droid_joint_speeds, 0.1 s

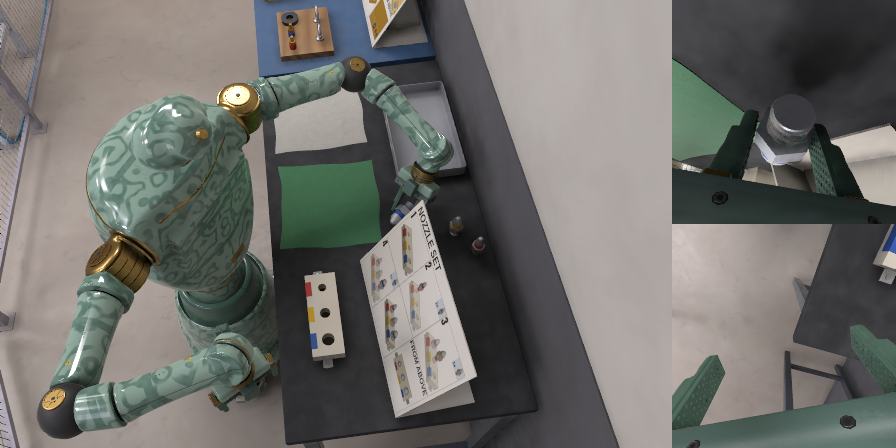R joints 130 65 -111 117 -111 112 -142, 416 -313 215, -1 0 -100, 43 90 0, 110. L joints 92 57 -102 78 149 -87 -72, 496 311 44, -16 -51 -85, 95 -31 1, 45. Torso joints 313. Base. Camera 756 -468 1402, -26 42 -87, 89 46 -4

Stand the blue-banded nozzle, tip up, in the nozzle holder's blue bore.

[0.00, -0.01, 0.00, -0.01, 0.00, 0.00, 0.00, 0.00, -0.11, -0.15, 0.11, -0.47, 0.23, -0.56, -0.60, 0.69, 0.000, 0.000, 0.000, 0.00]
